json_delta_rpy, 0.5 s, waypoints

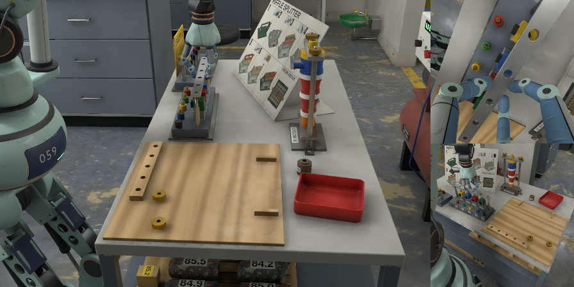R 328 373 137, -4 0 -100, 95 31 -4, 24, tips 0 -25 147, 14 11 144, -14 11 144. Base. Camera 861 -841 634, -34 81 -48, 93 37 -3

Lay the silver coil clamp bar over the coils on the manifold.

{"arm": {"position": {"x": 0.0, "y": 0.3, "z": -17.0}, "grip": 0.06, "thumb": {"thumb_x": 0.0, "thumb_y": 9.9, "thumb_z": -4.1}, "index": {"index_x": -3.4, "index_y": -5.5, "index_z": -2.4}, "middle": {"middle_x": 2.7, "middle_y": -4.4, "middle_z": -1.9}}, "base": {"forward": -0.4, "left": -0.2, "turn_left": 0.0}}
